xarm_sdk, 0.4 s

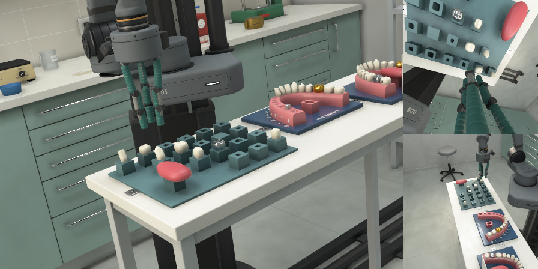R 361 -64 67, -2 1 -100, 100 2 -2, 26. Base. Camera 1458 -62 390, -94 9 -32, 14 98 -14
arm.set_servo_cartesian([361.1, -64.3, 67.4, -179.0, -0.3, 91.0])
arm.set_gripper_position(169)
base.move(0.0, 0.0, 0.0)

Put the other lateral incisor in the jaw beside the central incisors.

arm.set_servo_cartesian([402.7, -132.9, 61.9, -179.3, 0.3, 89.6])
arm.set_gripper_position(170)
